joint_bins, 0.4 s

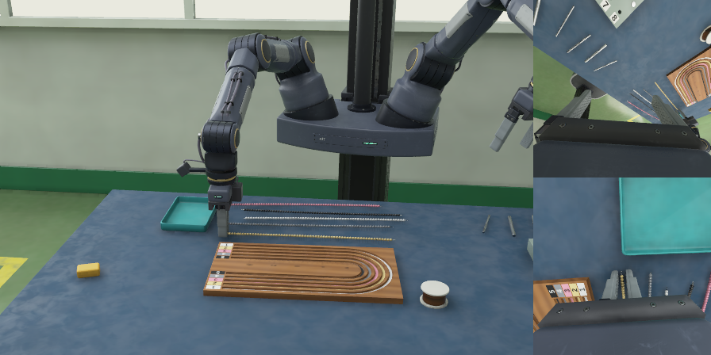R joints -1 77 -6 37 -15 66 83, 677 -197 833, 0 0 -100, -98 -22 0, 13. L joints 20 37 -10 60 5 87 26, 511 409 1045, -7 -36 -93, 82 -56 16, 110. Torso joints 559. Camera 1914 296 1494, -89 -28 -37, -30 96 -1

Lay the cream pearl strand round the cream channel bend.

128 128 128 128 128 128 128 1 128 128 128 128 128 128 128 255 128
